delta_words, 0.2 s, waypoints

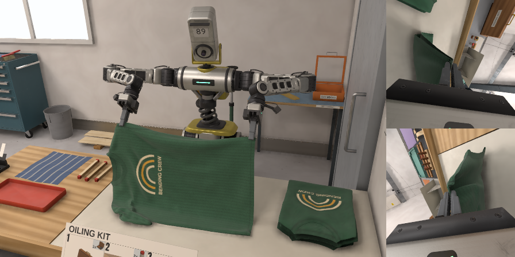R -333 574 1382, -23 72 -66, 23 69 68, 4. L 205 575 1199, -21 72 -66, -23 -69 -68, 5. Base. Camera 1729, -2 40 92, 100 4 0

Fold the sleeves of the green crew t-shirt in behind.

R right 7 down 22 away 28 tipaway 4 tipright 2 close 4 L right 8 down 21 away 27 tipaway 4 tipright 1 open 2 B500500500
